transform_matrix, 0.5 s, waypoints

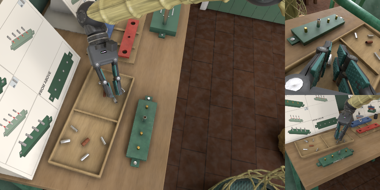R 793 63 46, -67 51 -54, 61 79 0, 16. Camera 555 418 755, 19 -47 -86, -86 -50 9
matrix: -0.428 0.609 -0.668 0.793 0.331 0.793 0.511 0.063 0.841 -0.002 -0.541 0.046; gripper: 0.016

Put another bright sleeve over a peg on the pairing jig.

matrix: -0.429 0.609 -0.667 0.793 0.331 0.793 0.511 0.064 0.841 -0.002 -0.542 0.033
